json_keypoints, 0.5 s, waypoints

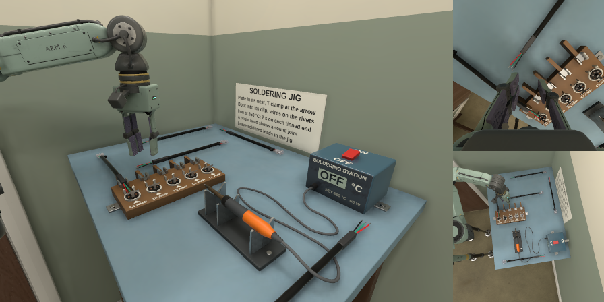R 537 188 73, 0 0 -100, 58 -81 0, 36. Base. Camera 325 -343 283, 62 68 -38, 74 -68 0
{"arm": {"points": [537.7, 188.9, 193.4, 521.2, 211.2, 73.4, 553.7, 165.6, 73.5]}, "base": [0.0, 0.0, 0.000]}

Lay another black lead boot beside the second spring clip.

{"arm": {"points": [598.5, 222.6, 168.6, 597.6, 250.1, 48.5, 599.0, 194.1, 48.7]}, "base": [0.1, 0.2, 0.000]}
